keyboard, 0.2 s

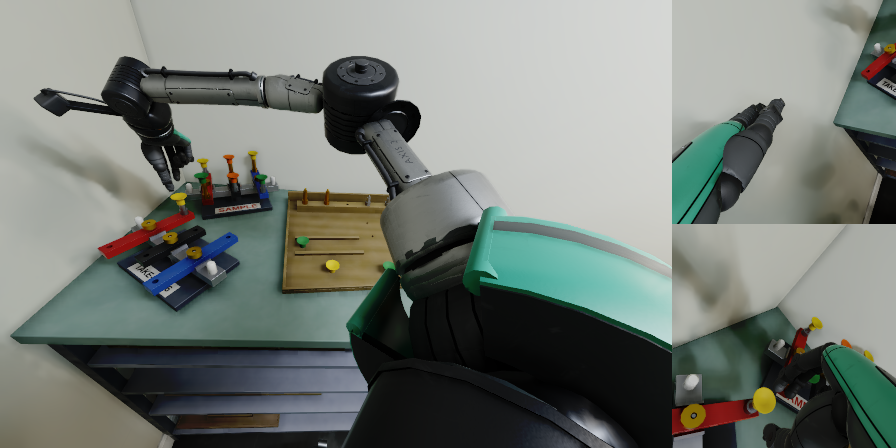R -349 259 470, -1 100 0, -41 -1 91, 33, tips 15 24 124, 24 71 125, 7 73 125, -10 40 65, -21 40 59. L -344 111 -1, -1 100 -1, 82 0 -57, 29, tips 55 -104 74, 27 -143 97, 4 -154 102, -18 -145 97, -39 -121 88. Base. Head -55 31. Camera 1302, 7 58 81, 99 -11 0

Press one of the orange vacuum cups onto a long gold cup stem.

R> d46 r6 w13 e3 z5 little 0 -1 0
